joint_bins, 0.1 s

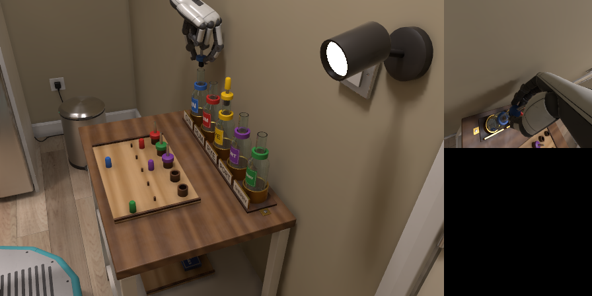R joints -19 38 63 -59 77 54, 794 129 244, 0 -1 -100, 71 -71 1, 25, tips 21 40 176, 34 86 178, 9 85 177, -15 61 79, -31 59 72. Torso joints 464. Base. Camera 364 -945 690, 36 75 -56, 91 -40 5

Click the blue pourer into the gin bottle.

128 128 129 128 127 128 17 128 128 128 128 128 128 128 128 128 128 128 128 128 128 128 128 128 128 128
